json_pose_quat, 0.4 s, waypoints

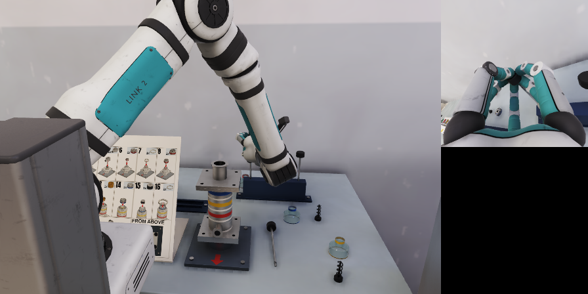R 644 -272 206, 96 27 -2, -2 0 -100, 12, tips 0 -14 143, 17 -6 145, 9 11 144, -9 11 145, -17 -6 145. Base. Camera -326 -287 520, 94 11 -34, 11 -99 -1
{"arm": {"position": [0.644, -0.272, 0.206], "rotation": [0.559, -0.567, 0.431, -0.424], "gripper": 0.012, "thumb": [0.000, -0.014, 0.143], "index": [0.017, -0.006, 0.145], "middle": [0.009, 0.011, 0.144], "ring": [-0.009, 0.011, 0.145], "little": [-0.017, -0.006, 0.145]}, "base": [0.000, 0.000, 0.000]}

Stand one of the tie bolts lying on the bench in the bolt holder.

{"arm": {"position": [0.645, -0.272, 0.179], "rotation": [0.559, -0.567, 0.432, -0.423], "gripper": 0.000, "thumb": [-0.001, 0.001, 0.133], "index": [-0.014, 0.000, 0.121], "middle": [-0.001, -0.003, 0.134], "ring": [0.001, -0.004, 0.134], "little": [0.012, 0.000, 0.125]}}
